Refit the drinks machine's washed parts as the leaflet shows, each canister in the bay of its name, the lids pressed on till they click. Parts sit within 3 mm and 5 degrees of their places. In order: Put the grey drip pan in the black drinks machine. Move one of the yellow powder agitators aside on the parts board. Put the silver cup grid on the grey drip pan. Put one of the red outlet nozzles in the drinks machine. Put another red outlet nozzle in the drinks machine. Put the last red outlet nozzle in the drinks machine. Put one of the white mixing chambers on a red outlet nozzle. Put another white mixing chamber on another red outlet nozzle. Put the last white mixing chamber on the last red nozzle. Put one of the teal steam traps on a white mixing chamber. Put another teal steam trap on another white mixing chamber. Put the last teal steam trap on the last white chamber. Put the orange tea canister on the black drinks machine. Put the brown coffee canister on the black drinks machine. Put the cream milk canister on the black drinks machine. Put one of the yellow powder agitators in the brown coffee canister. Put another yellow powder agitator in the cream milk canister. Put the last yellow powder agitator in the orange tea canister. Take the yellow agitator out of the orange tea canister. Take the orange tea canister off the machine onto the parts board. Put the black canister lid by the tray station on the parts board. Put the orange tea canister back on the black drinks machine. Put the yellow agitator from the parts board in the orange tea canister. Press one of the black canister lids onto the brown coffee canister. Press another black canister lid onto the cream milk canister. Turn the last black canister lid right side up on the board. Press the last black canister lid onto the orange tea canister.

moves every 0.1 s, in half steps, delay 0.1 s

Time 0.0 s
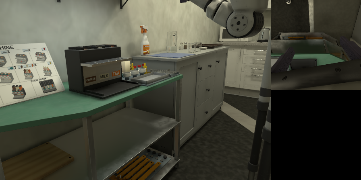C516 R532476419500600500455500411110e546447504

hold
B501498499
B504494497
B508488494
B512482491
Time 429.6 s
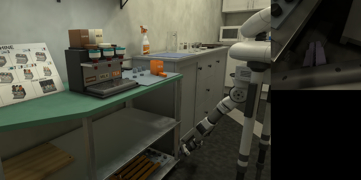C516 R574763636418558502503500600003e615664573

R475512500501500502500
R484508500
hold
hold
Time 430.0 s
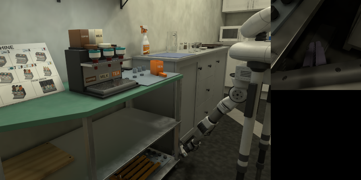C516 R569765636417556502503500600003e618664576

R494506501501502497500
R488514502501504493500
R486518503500504491500
R489520501499504494500
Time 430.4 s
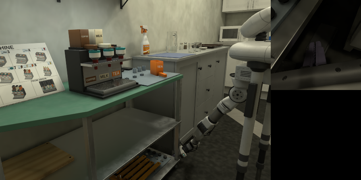C516 R567767636419559504505500600003e618664576

R494518501500502496500
R499514498
R502512499
hold
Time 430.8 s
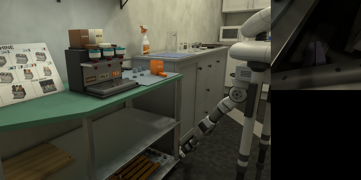C516 R566769637420560505506500600003e620663578

hold
hold
R509508495
R515506494
R519506494
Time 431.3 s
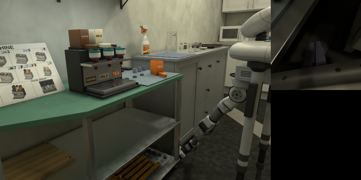C516 R567769637420560505506500600003e620664578

R522506494
R523506496
R524506498
R523504496
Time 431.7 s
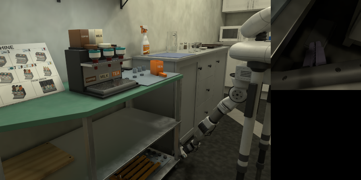C516 R571769636421561505506500600003e620664576

R524504498
R521504497
R521504497
R515504498
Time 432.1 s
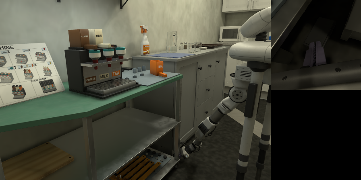C516 R575769636421561505506500600003e620665575

hold
hold
R497492499
R491482500
